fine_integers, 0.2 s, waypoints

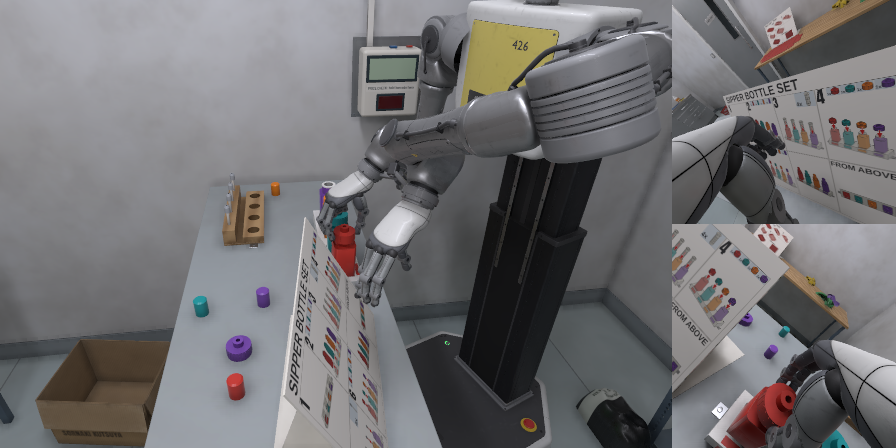R 429 -111 152, 0 0 -100, 97 -23 0, 48, tips 13 18 134, 26 82 136, 7 81 135, -11 46 60. L 484 143 208, 0 0 -100, -94 -34 0, 104, tips 9 10 133, 25 -112 135, 6 -113 135, -11 -113 131. Base. Camera 858 657 696, -40 -76 -51, -89 46 1
42924,-11083,15163,24561,19503,9,4777,1323,1782,13370,2627,8217,13567,688,8141,13542,-1074,4643,5992,48439,14253,20804,25662,-18096,-35,10370,877,993,13309,2489,-11246,13485,648,-11258,13531,-1134,-11322,13129,0,0,0

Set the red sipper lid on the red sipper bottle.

42881,-11089,15099,21259,23161,-73,6149,1223,982,13370,2627,9117,13566,688,9141,13542,-1074,4443,6492,48440,14233,20803,25671,-18103,-47,10370,877,986,13311,2493,-11248,13484,646,-11251,13532,-1141,-11321,13130,6,-6,1
